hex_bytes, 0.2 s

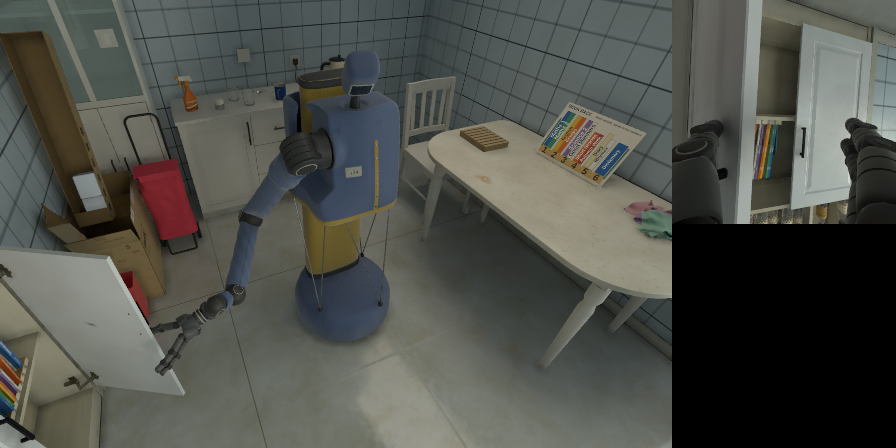R -655 1216 711, -76 24 -61, 63 0 -78, 152, tips 0 -92 177, 15 91 178, -15 90 178. Base. Camera 1754, 1 64 77, 100 -1 0

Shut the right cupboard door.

7949939B57F580C7FD000800800800800800800800800800800800800
